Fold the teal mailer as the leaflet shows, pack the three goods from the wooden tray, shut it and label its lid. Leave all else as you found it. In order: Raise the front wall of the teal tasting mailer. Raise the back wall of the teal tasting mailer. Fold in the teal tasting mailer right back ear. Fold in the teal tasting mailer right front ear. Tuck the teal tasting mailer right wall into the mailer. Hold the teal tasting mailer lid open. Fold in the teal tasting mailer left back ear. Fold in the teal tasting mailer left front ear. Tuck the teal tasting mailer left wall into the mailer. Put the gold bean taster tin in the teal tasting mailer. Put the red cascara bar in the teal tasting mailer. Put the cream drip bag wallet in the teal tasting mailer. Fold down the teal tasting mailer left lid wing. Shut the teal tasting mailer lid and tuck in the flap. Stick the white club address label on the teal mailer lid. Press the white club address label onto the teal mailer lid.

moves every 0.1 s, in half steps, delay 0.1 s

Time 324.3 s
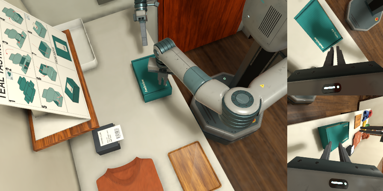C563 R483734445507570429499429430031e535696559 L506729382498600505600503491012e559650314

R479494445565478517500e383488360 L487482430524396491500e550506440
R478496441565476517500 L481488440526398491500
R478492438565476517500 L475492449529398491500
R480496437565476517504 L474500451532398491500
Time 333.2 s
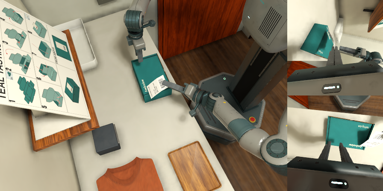C563 R476733425500600500531500405036e500682504 L506733389421526555461409487000e592670285

L451510668e358524634
L459516650
L476532604
L494546556
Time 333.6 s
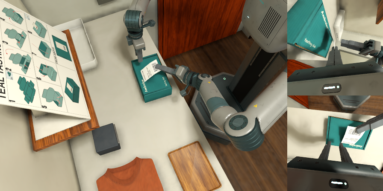C563 R476733425500600500531500405036e500682505 L498736414421526555461409487000e569674304

L507548519
L513542506e502538513
L516536503
L514530505
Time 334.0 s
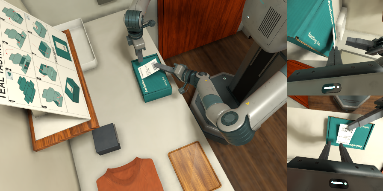C563 R476733425500600500531500405036e500682505 L498742419420526555461409487000e566681310

hold
L506508500
hold
hold
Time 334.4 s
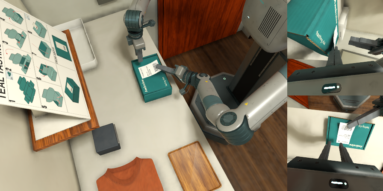C563 R476733425500600500531500405036e500682505 L500746419421526555461409487000e567685311

L503498500
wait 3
L501498498
hold
L500498497
hold
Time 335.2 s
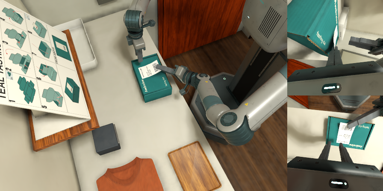C563 R476733425500600500531500405036e500682505 L500746419421526555461409487000e567685311

hold
hold
R509522478e496496483
R514546459e493498465
R520566441e497516449
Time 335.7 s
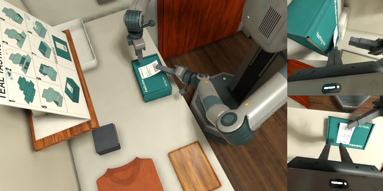C563 R476734424500600500531500405036e500682504 L499746419421526555461409487000e567685311

R520572438e501528445
R515568452
R510560474
R506544490
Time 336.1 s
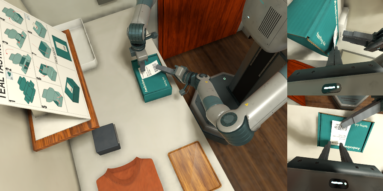C563 R479744415500600501531501405036e500684497 L499746419421526555461409487000e567685311

R504532498
R503524500
R503520500
hold
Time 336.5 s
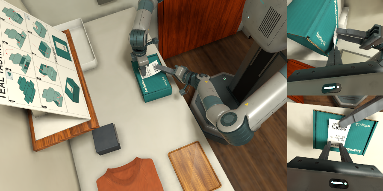C563 R479751414500600500531500405036e501687496 L499746419421526555461409487000e567685311

L502498501499500502510
L499498504500500500509
L503494505
L519488490
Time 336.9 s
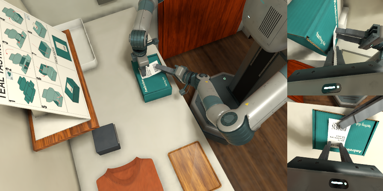C563 R479751414500600500531500405036e501688496 L499746419421526555462409488009e567685311

R503506500 L543480469500500500503e523484464
R509494502 L558466434501496496500e541464438
R519480506 L558454407505492486519e558442415
R543478514 L535446384513484467500e561404410
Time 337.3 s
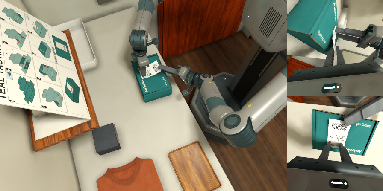C563 R479751414499600500531500405036e501688496 L504744416421527555461409487011e569683307

R562482520 L509444375522474445516
R556502518 L487442369529466427500
R536520513 L477442368533460420517
R516526506 L474442368533460417500e541296472
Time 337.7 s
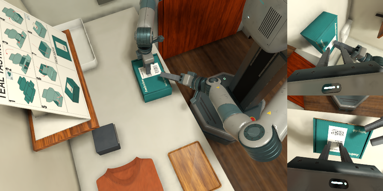C563 R487749416499600500532500405036e501688500 L507736396423541549442423474043e578665294

R504520501 L475444374533460420500e530292502
L481452406526470440500e519334514
R503508500 L489468445515480465500e507400519
R509494502 Le499454513
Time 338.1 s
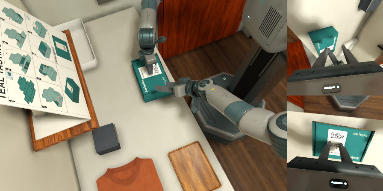C563 R488752417499600500531500405036e502690501 L504728377436563543425458449060e585635290

R517480505
R542478513
R561480519
R558502519
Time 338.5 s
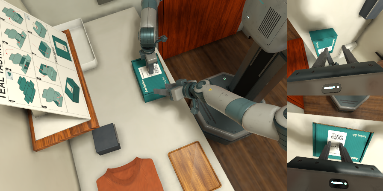C563 R490750417500600500531500405036e502689501 L502726374438566543424465445060e585629292

R538520515 L502498501
R516526506
R506520502
hold
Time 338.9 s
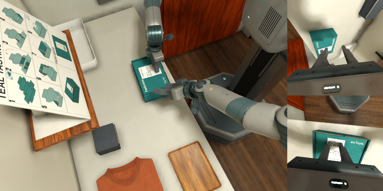C563 R497752420500600500531500405036e503691504 L503726374438566542424465445060e585629292

R502506501
R500480503
R501448508500500500508
R492422530500500500500
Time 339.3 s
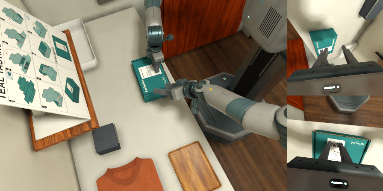C563 R497752420500600500531500405036e503691504 L503726374438566542424465445060e585629292

R484412561500500500516
R474418597
R467426623500500500512
R461432639
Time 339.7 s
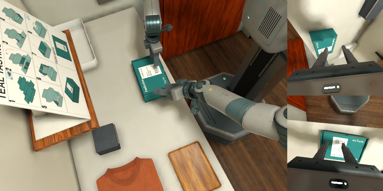C563 R495740427499600500531500405056e502684511 L503726374438566542424465445060e585629292

R458436644501500498511
R457436646
R459438640
R471452605
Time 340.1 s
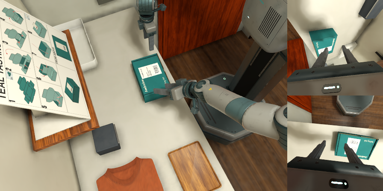C563 R489731446500600500531500405079e507676531 L503726374438566542424465445060e585629292

R486472562
hold
hold
hold
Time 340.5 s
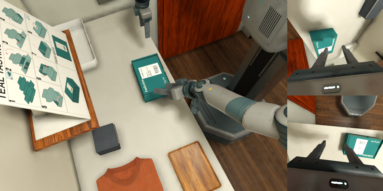C563 R484724463500600500531500405079e512672541 L503726374438566542424465445060e585629292

hold
R503498500
hold
hold
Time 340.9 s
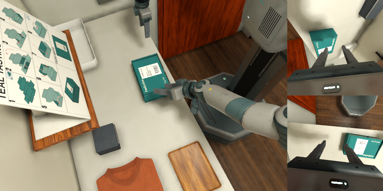C563 R484724463500600500531500405079e512671541 L503726374438566542424465445060e585629292

hold
hold
hold
hold
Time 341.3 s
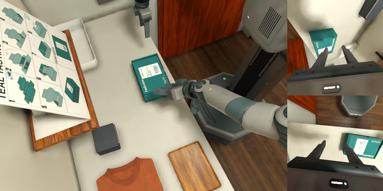C563 R484724463500600500531500405079e512672541 L502726374438566542424465445060e585629292

done
